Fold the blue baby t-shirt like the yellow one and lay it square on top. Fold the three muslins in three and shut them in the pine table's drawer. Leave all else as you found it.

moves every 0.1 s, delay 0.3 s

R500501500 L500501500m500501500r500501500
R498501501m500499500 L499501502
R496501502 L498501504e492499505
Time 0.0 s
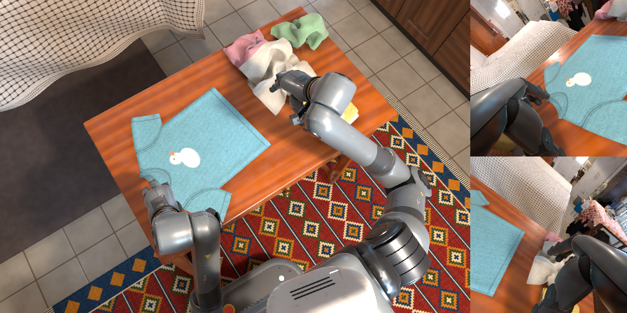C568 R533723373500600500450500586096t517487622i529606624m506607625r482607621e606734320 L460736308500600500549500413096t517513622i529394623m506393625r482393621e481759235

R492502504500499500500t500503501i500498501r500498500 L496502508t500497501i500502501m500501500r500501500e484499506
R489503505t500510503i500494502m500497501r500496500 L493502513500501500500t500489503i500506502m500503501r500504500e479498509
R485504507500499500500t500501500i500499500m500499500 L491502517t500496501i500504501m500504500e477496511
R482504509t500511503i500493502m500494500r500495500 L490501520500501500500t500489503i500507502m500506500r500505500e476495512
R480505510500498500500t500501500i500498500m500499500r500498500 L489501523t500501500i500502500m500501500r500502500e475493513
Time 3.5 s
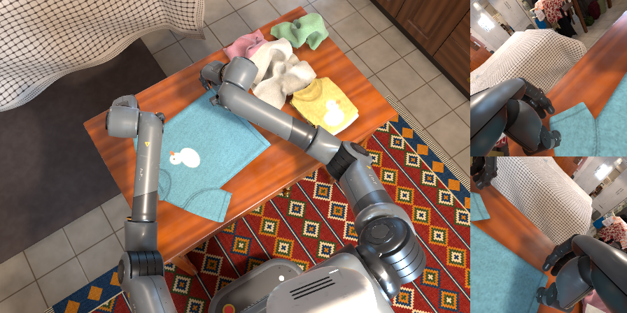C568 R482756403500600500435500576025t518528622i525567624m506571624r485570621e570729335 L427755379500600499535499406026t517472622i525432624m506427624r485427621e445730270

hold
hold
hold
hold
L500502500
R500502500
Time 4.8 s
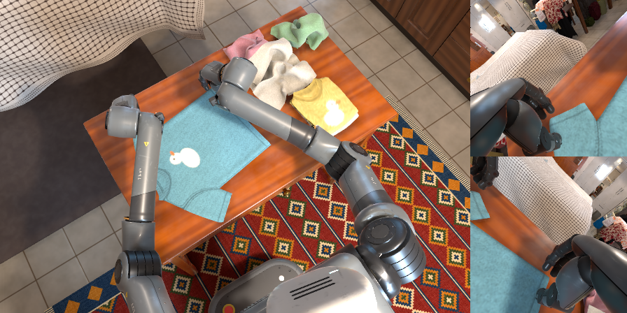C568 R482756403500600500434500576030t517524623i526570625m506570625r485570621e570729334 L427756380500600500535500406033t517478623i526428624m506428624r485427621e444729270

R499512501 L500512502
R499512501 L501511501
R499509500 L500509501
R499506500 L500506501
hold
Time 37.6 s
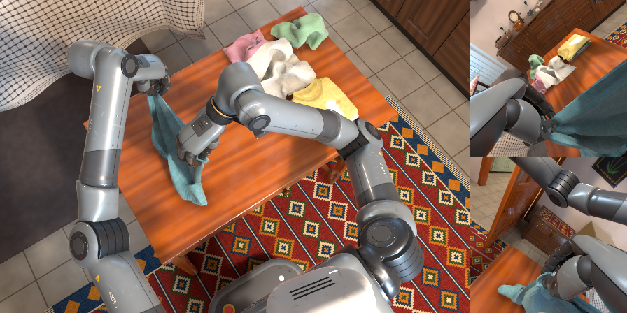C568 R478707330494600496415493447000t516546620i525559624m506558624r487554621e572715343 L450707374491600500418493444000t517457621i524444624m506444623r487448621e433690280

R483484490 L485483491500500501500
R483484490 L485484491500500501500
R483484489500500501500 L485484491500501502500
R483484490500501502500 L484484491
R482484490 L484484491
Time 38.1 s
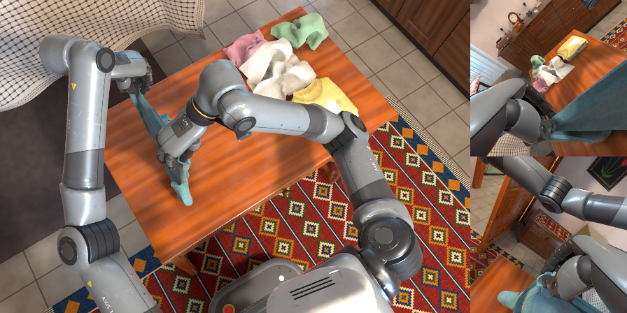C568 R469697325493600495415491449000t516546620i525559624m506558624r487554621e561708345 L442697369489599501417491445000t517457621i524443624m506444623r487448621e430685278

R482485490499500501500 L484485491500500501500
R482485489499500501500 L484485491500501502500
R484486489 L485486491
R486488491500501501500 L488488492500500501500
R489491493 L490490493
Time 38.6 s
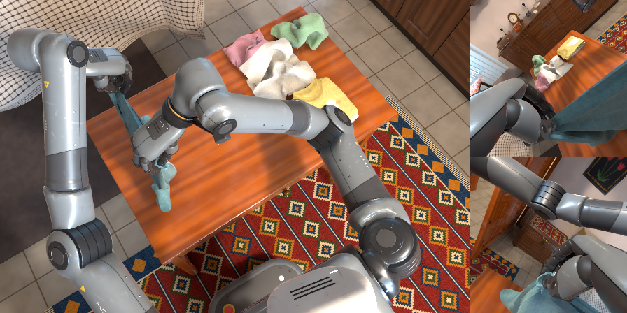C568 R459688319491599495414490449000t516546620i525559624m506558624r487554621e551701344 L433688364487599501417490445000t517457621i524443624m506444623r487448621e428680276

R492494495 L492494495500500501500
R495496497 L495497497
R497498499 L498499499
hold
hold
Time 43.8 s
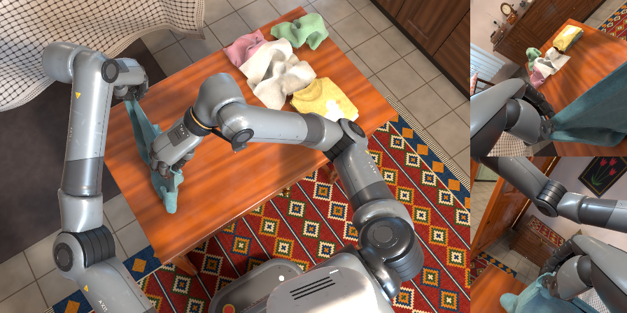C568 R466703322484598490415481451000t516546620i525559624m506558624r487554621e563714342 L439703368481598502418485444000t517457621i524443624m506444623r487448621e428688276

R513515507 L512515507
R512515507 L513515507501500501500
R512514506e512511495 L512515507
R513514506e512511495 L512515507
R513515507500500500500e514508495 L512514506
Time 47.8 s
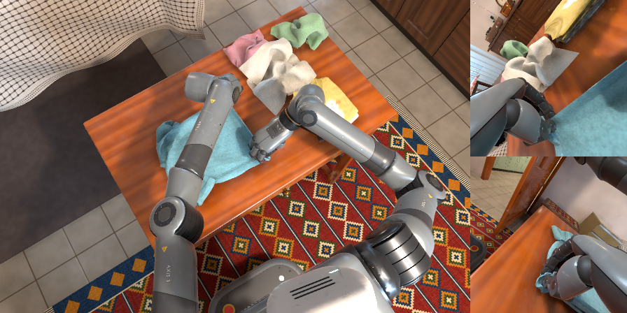C568 R520761352487599492414485451000t516546620i525559624m506558624r487554621e613733316 L493762398482598512421493439000t517457621i524443624m506444623r487448621e469703292

L500502501
hold
hold
hold
hold
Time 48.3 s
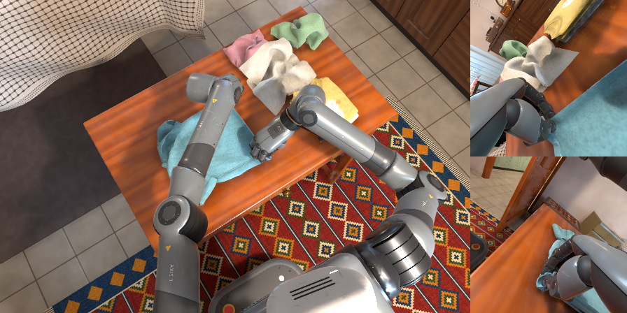C568 R521762352488599493414486450000t516546620i525559624m506558624r487554621e613733316 L494762398483598513421494439000t517457621i524443624m506444623r487448621e471702292

Lt504475487
Rt504519491i499485494m500493497r500501500 Lt503479490i499515494m500506498r500499500
Rt502505498i499492498m500497499r500503500 Lt501492497i499507497m500502500r500496500
Rt501491502i500501500m500502500r499506500 Lt500507501i500498500m500496501r499492500e496496501
R500501500500500501500t501489503i500501501m500501501r500504500 L500500501t500508502m500498501r500495500
R500501500t501484503i501506501m500506501r499507500 L500500500500500499500t500514502i501493500m500492501r499492500
Rt500492502i500502501m500502501r500502500 L501500500t500508502i500496501m500497501r500498500
Rt500492500i501506500m500506500r499506500 Lt500508501i501493501m500494501r499494500e496495500
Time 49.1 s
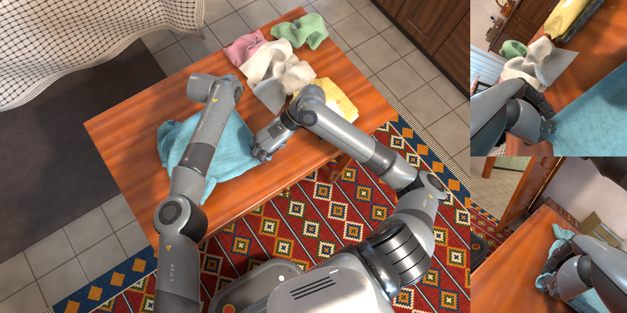C568 R521762352488599493414486450000t516543621i525558624m506558624r487557621e613733316 L494762398482598513421494439000t517458621i524443624m506443624r487444621e471701292

Rt500501500i500500499m500499500r500500499 Lt500501500i500499500m500499500r500498500
Rt500496500i500505500m500505500r500505500 L499499500501499500500t500505500i500495500m500495500r499494500
R500499501t500500499i500501500m500501500r500501500 L500498500t500499500i500501500m500500499r500499500
R500496501500500499500t500494500i501506500m500506500r499506500 L499493499500499498500t500505500i500495500m500495500r500495500e489494499
R501492501501501498500t500499500i500500499m500501500r500501500 L500486498t500501500i500499500m500499500r500500499
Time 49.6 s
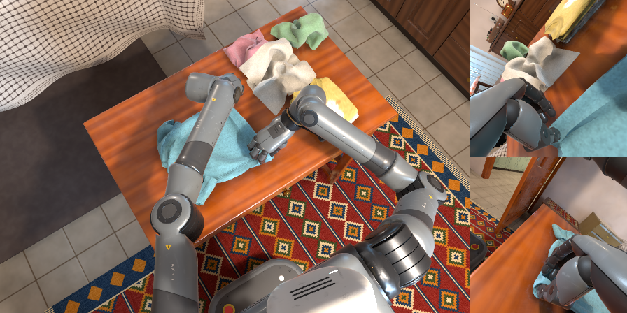C568 R521762352487599493414486450019t517529624i525564625m506564625r486564621e613733315 L494762398483598513421495439018t517471624i525436625m506436625r486436621e469700293

R501489500501502498500t500495500i500505500m500505500r500505500 L499481497500499498500t500506500i501494500m500494500r500495500
R502487501501502498500t500499500i500501500m500501500r500501500 L498478495500498497500t500501500i500499500m500499500r500499500
R502486501501501498500t500496500i500504501m500504500r500504500 L497479495501498496500t500504500i500496500m500496500r500496500
R501488501501501498500i500503500 L497482495500499496500
R501490502501502498500i500502500 L494486493500499497500
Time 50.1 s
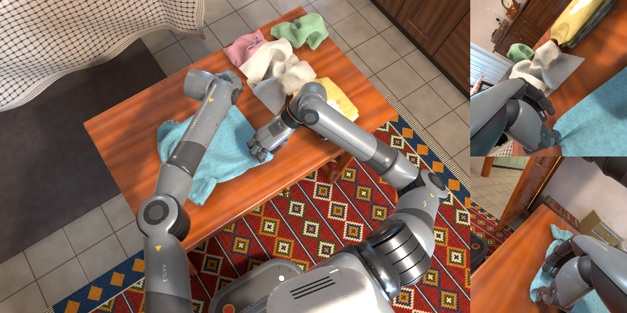C568 R521759353489599494413488452026t517526624i525568624m506568625r486568621e614732316 L494756397485598513422497437026t517475624i525432625m506432625r486432621e462698292

R501491502500503499500 L490489490500499497500
R501492503500503500500 L483491486499499497500
R500493503501504499500 L478491482e469496485
R500493504501504499500 L474492478499500498500e465496480
R500493504500504500500 L470492476499500497500
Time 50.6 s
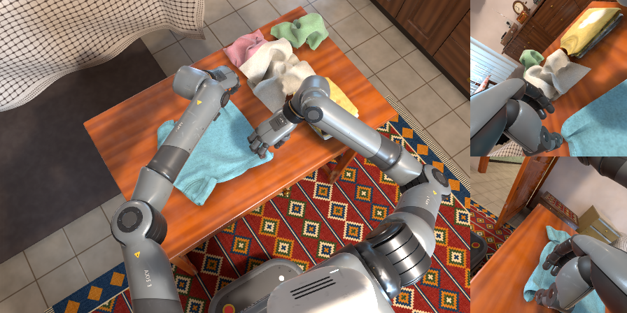C568 R522752354493600496411492455034t517522624i526572625m506572625r485572621e614729318 L491746394491599514424502435034t517478624i526428625m506428625r485428621e449697288

R500493505500505500500 L467493474499499496500
R499494506500505499500 L465494473499499497500
R499494506500505499500 L463495472499500497500
R499495505500505500500 L463496472499500497500
R499496505501505500500 L464498473499500497500e476497471
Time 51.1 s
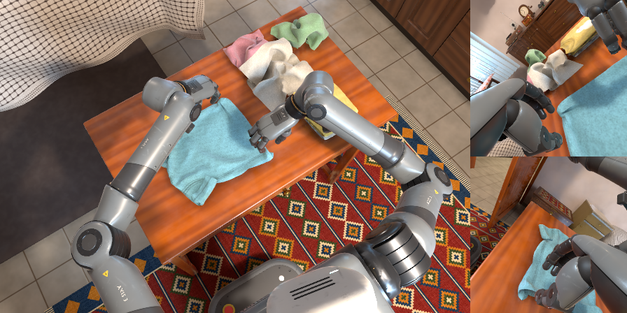C568 R523747356493600497408492462034t517522624i526572625m506572625r485572621e615728319 L476741382495599513425505434034t517478624i526428625m506428625r485428621e431697277

R499496505501506499500 L466498474499500497500
R498497506500506499500 L469499476499499497500
R498498506500505499500 L471501478499499497500
R498498506500505499500 L473503480500499496500
R498497507501506499500 L474505480501499496500
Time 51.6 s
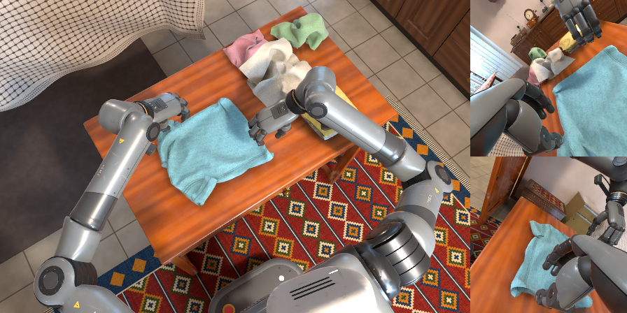C568 R522744359494600498404494472034t517522624i526572625m506572625r485572621e615726320 L456739367500599512426508434034t517478624i526428625m506428625r485428621e416698260

R497498507501506499500 L473506479501500496500
R497498506500506499500 L474507479501500496500
R497499507500506499500 L474509480501499496500e493500478
R497499508500506499500 L475511481501499496500
R496499508500506499500 L475512481501499496500
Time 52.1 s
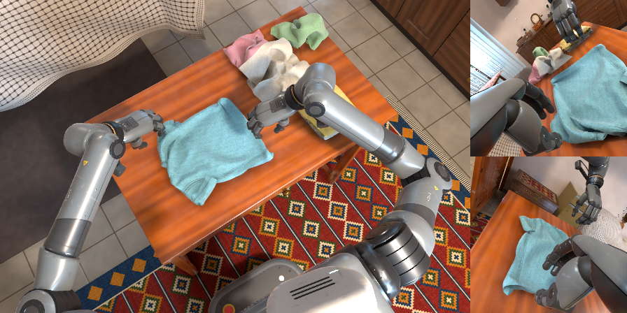C568 R521742363496600499402496482034t517522624i526572625m506572625r485572621e614725322 L441740355507599513428514433034t517478624i526428625m506428625r485428621e410700246

R496500508500506499500 L476513482502499496500
R496500507501506499500 L479512484502499496500
R497500506501505499500 L483510487501499497500
R498500504500504499500 L488508490501499498500
R499501503 L492507493
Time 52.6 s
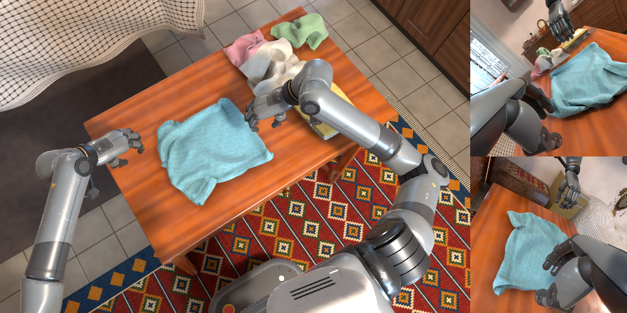C568 R519741367498600499400498494034t517522624i526572625m506572625r485572621e612724324 L428745345515598516430522432034t517478624i526428625m506428625r485428621e407702234

R499501502500501500500 L495504496500500499500
hold
hold
hold
hold
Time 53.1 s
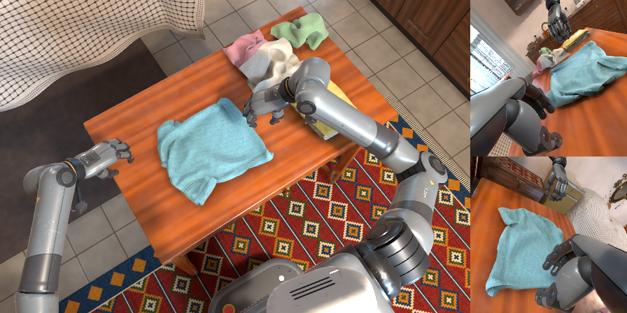C568 R518741370500600499400500500034t517522624i526572625m506572625r485572621e611724325 L422749340518597518432526431034t517478624i526428625m506428625r485428621e407704229

R498501497500498500500 L502501502500501500500
R494501493500496500500 L504501504499502501500i500501500m500501500
R489502489501494500500 L506501507498503502500
R486502485500492500500 L507501509498504503500t500499500r500501500
R482501481500489500500 L510501511497506503500
R478501478500487500500 L512500513497507503500i500501500
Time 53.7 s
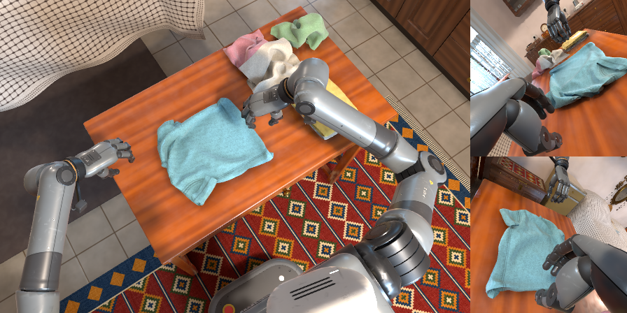C568 R517741368499600499400499497034t517522624i526572625m506572625r485572621e610724326 L423749341518597517431525432034t517478624i526428625m506428625r485428621e407705231

R475502476500487500500 L513501514497507504500m500501500e504493523
R475502476500486500500 L513501514497506504500t500499500m500501500r500501500
R475502476500486500500 L513500514497506504500
R474502477500487500500 L513500513498506504500
R474503478500487500500 L513501511498506504500
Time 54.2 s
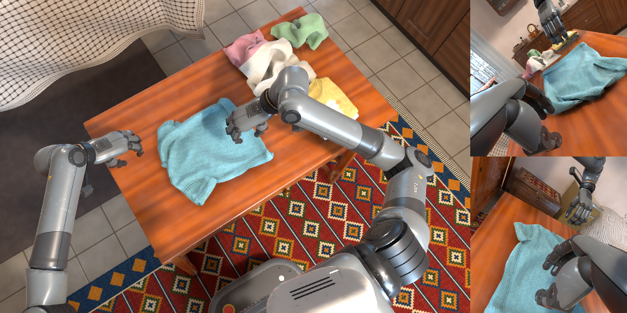C568 R506741358500600500403500476034t517522624i526572625m506572625r485572621e603725329 L428749347514598511422517440032t517478624i526430625m506429625r485429621e409703242

R474503478500487500500 L512501511498505504500
R474503479500488500500 L513501510498505503500
R474504480500488500500 L513501510498505503500
R474508481500489500500 L513504509499504503500
R473511481500489501500 L513506509499503503500
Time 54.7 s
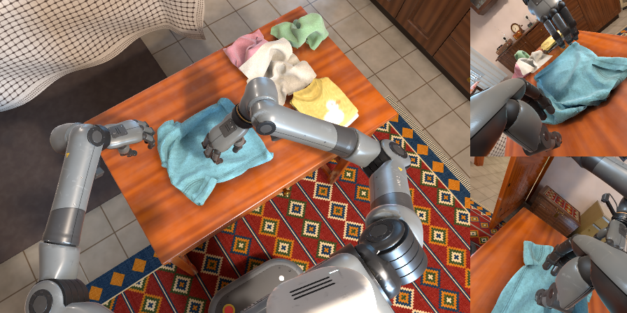C568 R491742345500600500412501452034t517522624i526572625m506572625r485572621e590726334 L435749353507600505415509448030t517477624i526430625m506430625r485430621e413702253

R474514482500489501500 L511507508499503503500
R476515483500490500500 L511507508499503502500
R480515486500492500500 L509508506499503502500
R483512489500494501500 L508507504
R488509492500496501500 L506505503500501501500
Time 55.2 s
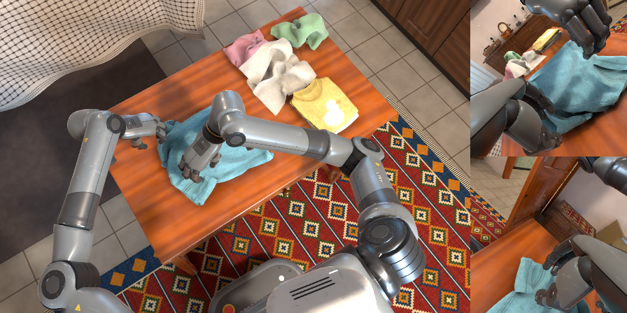C568 R477747335500600500425501434034t517522624i526572625m506572625r485572621e575727336 L442751358502600502411503455030t517477624i526430625m506430625r485430621e418702261

R492506495500497500500 L504504502
R496504498
R499502499
hold
hold
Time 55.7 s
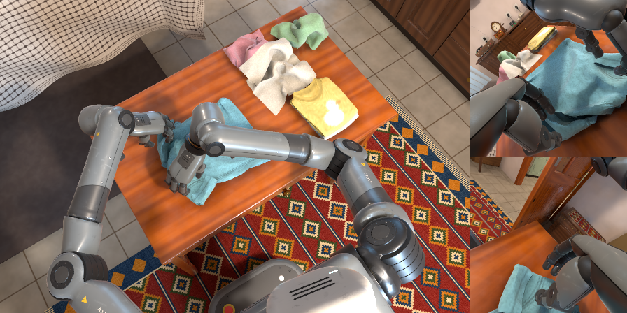C568 R468752329501600500433501426034t517522624i526572625m506572625r485572621e567728336 L445753361500600500409500458030t517477624i526430625m506430625r485430621e421703265

R500502500 L500502500
R499505500 L500505500r500501500
R498508501 L501507500t500495499i500503500m500501500
R498510501 L501509500t500498500i500502500m500502500
R498513501 L501512500499500500500t500493499i500504500r500501500
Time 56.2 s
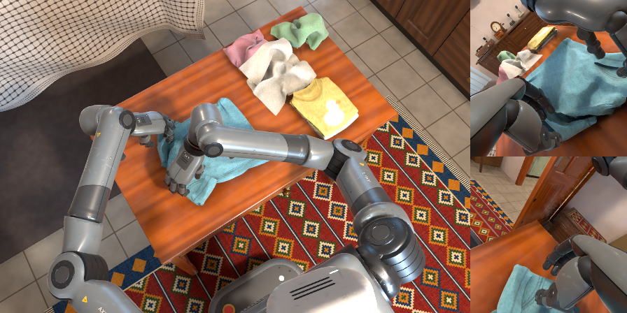C568 R468753329500600500433501426034t517522624i526572625m506572625r485572621e566728336 L445754361500600501409500457030t517477624i526430625m506430625r485430621e421703265

R497514502 L501513500t499500500i500501500m500502500
R497513502500499501500 L500512500t500497499i500503499r501507500
R497511501 L500510500t500502500i500501500m500499500r500502500
R498508500 L501508500i500499500m500501500
R499506501 L501505500t500502501
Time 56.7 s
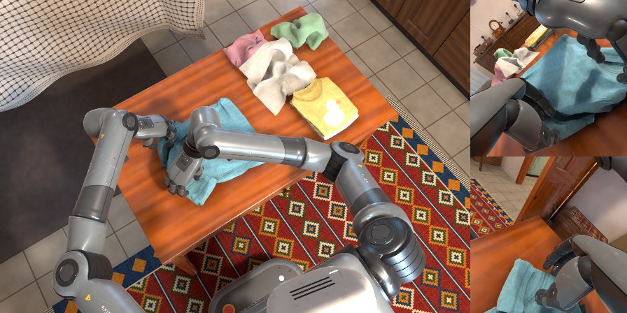C568 R467759330500600500433500426034t517522624i526572625m506572625r485572621e566729335 L446759361500600500409500457023t517472623i525433625m506432624r485432621e422705266

L500503500i500499500
hold
hold
hold
R500502499
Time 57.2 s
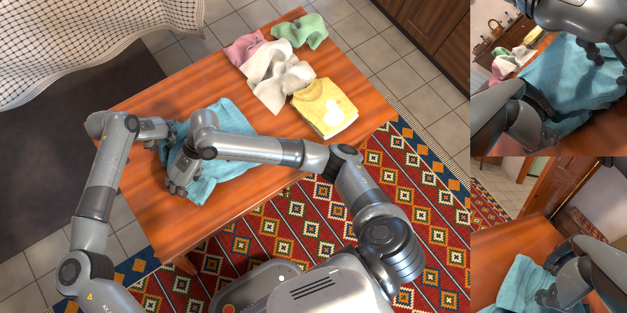C568 R466762330500600500434500425034t517522624i526572625m506572625r485572621e565730334 L446762361500600500409500457024t517474624i525433624m506433624r486433621e423706266

R500503500 L500503500
R500504500 L500504500
R500504500 L500505499
R500504500 L500505499
R500504499 L500504500
R500505499 L500504500
R500505500 L500504500
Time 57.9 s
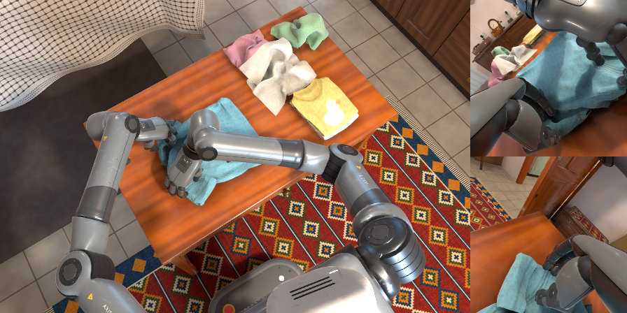C568 R466763330500600500434500425034t517522624i526572625m506572625r485572621e565730334 L446763361500600500409500457024t517474624i525433624m506433624r486433621e423707266

R500504500 L500505500
R500504500 L500505500
R500504500t500505500i500498500m500499500r500495500 L500505500t500496499i500501500m500501500r500504500
R501504500t501514497i499493499m500496499r501494500 L500505500t501488497i500506499m500503499r500505500
Rt502523494i499488497m500493498 Lt502480494i499510497m500505498
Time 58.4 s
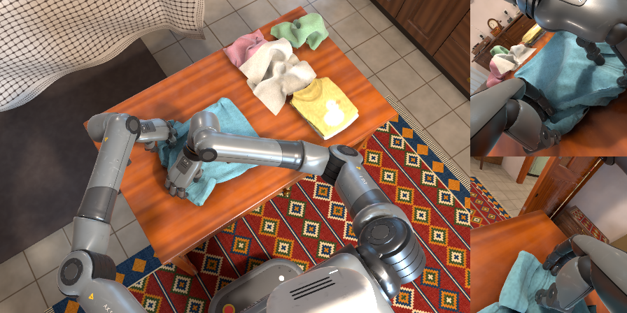C568 R466765330500600500434500425034t517522624i526572625m506572625r485572621e565731333 L446765361500600500409500457024t517474624i525433624m506433624r486433621e423708266

R500504501t502521494i499488497m500493498r500496500 Lt502481494i499510497m500505499
R500504501t501508498i500495499m500496500r500497500 L499504500t501490497r500502500
Rt500497502i500500501r500496500 L499504500t500499500i500501500
R500503501t499494503i500502501r500496500 Lt500502502i500500501m500500501r500503500
R500504501t499493503i500502501m500500501 L499505500t499505502i500499501
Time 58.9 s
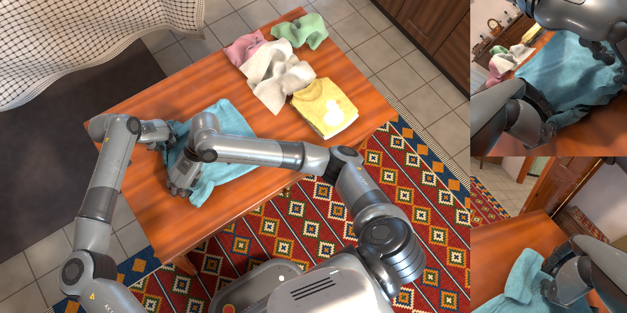C568 R466765330499600500433500425005t518542619i525561622m506565623r486566621e566731333 L446766361500600500409500458001t518457619i525441622m506438622r486438620e424708266

R500505501r500497500 Lt499506502r500502500
Rt499495501i500503501 Li500498501m500500501r500502500
Rt499495501 Lt499503501r500501500
Rt499493501i500504501m500502501r500502500 Lt499504501i500497501m500499501r500498500
Rt499492502i500505501m500503501r499506500 Lt499506501i500496501r500495500
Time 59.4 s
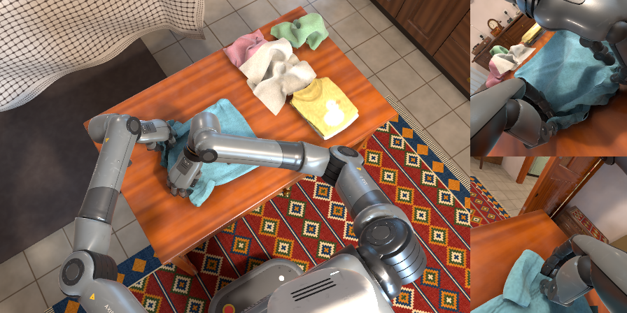C568 R466765330499600500434499425008t518538621i525560623m506563623r486561621e566731333 L446766361500600500409500458004t518461621i525441623m506439623r486441621e424708266

R500504501t500492502 Lt500506501m500498501r500495500
R500505501t500498501i500503501m500502501r500499500 Lt500500501i500498500r500501500
Rt501507499i500497500m500498500r500496500 Lt501490498i500503499m500500501r500504500
Rt502516495i499492498m500496499 Lt502481494i499508498m500503499
R500505501t502519493i499490497m500495498r500498500 Lt503478491i499510497m500505499
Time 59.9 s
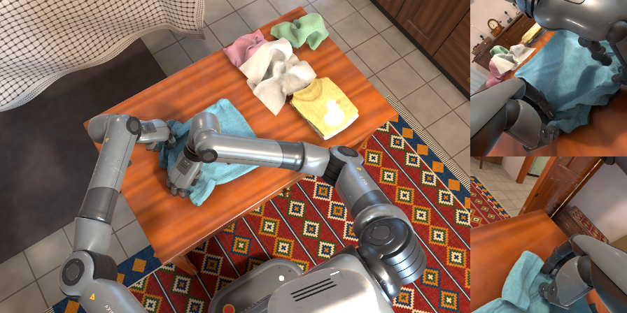C568 R466765330499600500434500425015t517532623i525564624m506565624r486565621e565731333 L446765361500600500409500458012t517468623i525440624m506439623r486438620e424708266

R500504501t503522490i499487496m500493498r500498500 Lt503478490i499512496m500506498r500501500
Rt502518492i499488496m500494499r500498500 Li499512495m500506498
R501504501t502518491r500498500 Lt504479490i499514495r500502500
Rt503519491i499487495m500494498r500497500 Lt504479489i499515494m500506498
R500505501t503520490i499485495m500494498r500497500 Lt505479489r500502500
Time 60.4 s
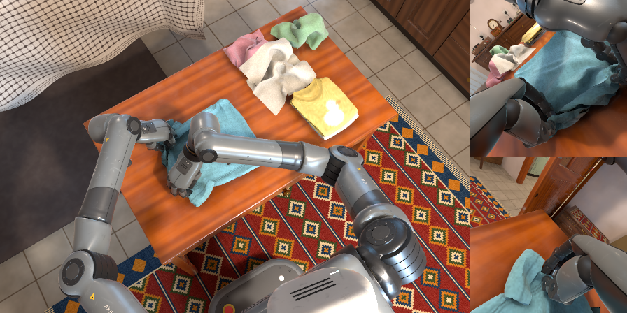C568 R466766330499600500434500425000t518544619i525558623m506560622r486561621e565731333 L446766361500600500409500458000t517457620i524443623m506441622r486442620e424708266

Rm500494498 L500506500
Rm500494498r500498500 Lt505479489i499515494m500507498r500501500
R500505501t503521490i499484494m500494498 L499505500
Lt505478489i499516494
Rt503522489m500493497r500499500 L499506500r500501500
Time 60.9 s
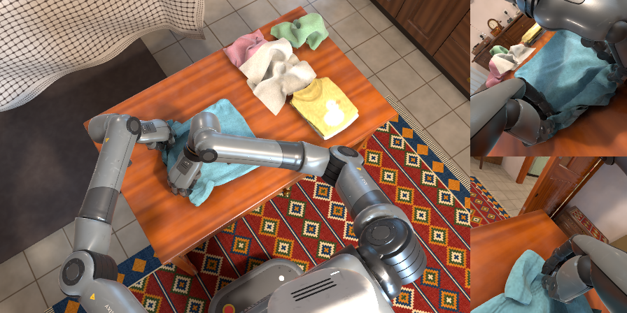C568 R466765330499600500434499425000t518545620i525558623m506557623r487556621e566731333 L446766361500600500409500458000t515455620i524443623m506442623r487445621e424708266

Ri499483493r500498500
R500505501 Lt505477488i499516493m500507497r500501500
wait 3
R500502500500501499500 L498503500
R499499499 L497500500
R499495498500502499500m500493497 L496495501
R498490497500503500500 L496490501
R498485496500503500500 L495485501
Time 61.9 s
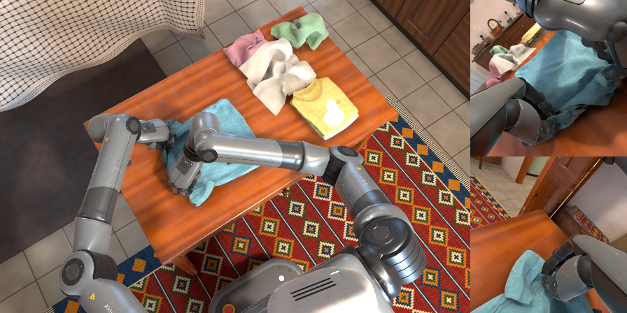C568 R466765330500600500433500426000t518545620i525559624m506557623r487554621e566731333 L446765361500600500409500458000t515455620i524443624m506443623r487446621e424708266

R498482496500503500500 L495481502500499500500
R499480496500503500500 L495479503
R499480496500504500500 L496479503499499500500
R500479496500504500500 L496480503
R500479497500503499500 L496479503500499500500
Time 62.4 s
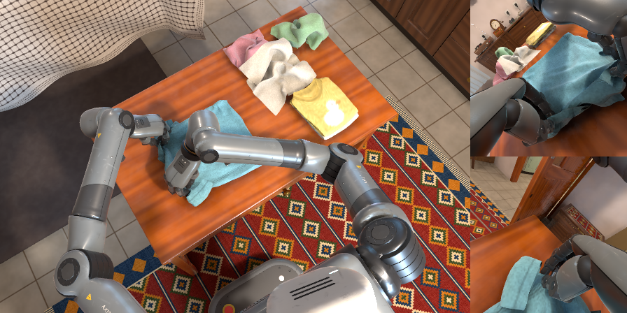C568 R465757328500600500429500429000t518545620i525559624m506557623r487554621e565730334 L443758362500600500410500457000t515455620i524443624m506443623r487446620e423705266

R500480497500503500500 L497479503
R499480497500503500500 L497479503500498500500
R500479497499503500500 L497479503e498485501
R500479497499503500500 L498478502500499500500
R501479497500503500500 L498478502500498500500
